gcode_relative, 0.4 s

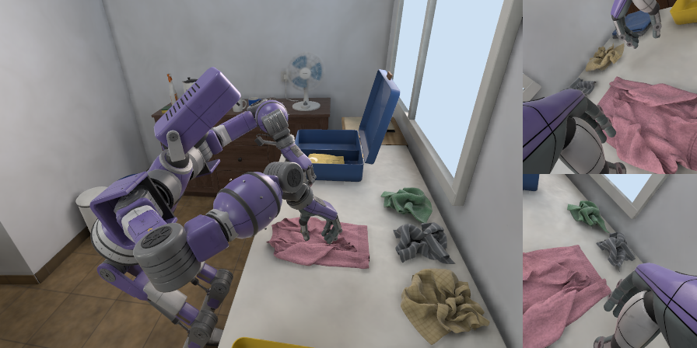R 556 -126 147, -8 -4 -100, 90 42 -9, 36, tips 15 22 124, 21 72 125, 4 73 125, -13 73 122. L 474 108 152, -7 4 -100, -88 47 8, 36, tips 15 -21 124, 21 -72 125, 4 -72 125, -12 -73 121. Base. Camera 589 -750 690, -23 84 -49, 97 22 -7

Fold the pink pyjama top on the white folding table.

T1 G91 G1 X65.0 Y14.5 Z-25.8 A1.0 B-2.0 C-7.9 S36.1
T2 G91 G1 X-2.2 Y-71.0 Z-19.6 A-1.2 B-1.7 C6.6 S36.7
